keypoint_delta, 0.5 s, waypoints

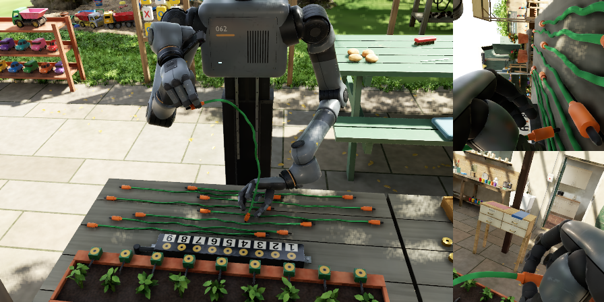R -84 423 808, 40 86 -33, -6 -33 -94, 1, tips 17 33 107, 25 56 108, 6 45 64, -14 43 56. L 45 835 904, -49 60 -63, 87 27 -41, 30, tips 17 -23 124, 26 -70 125, 6 -70 124, -13 -40 67. Base. Camera 879, -2 56 83, 100 4 0

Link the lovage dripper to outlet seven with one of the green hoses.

R500500500500498495500502504t505513494i499487492m500500500r500500500 L497507492485494506512502493t500492500i500509500m500508500r500499500 B500500500
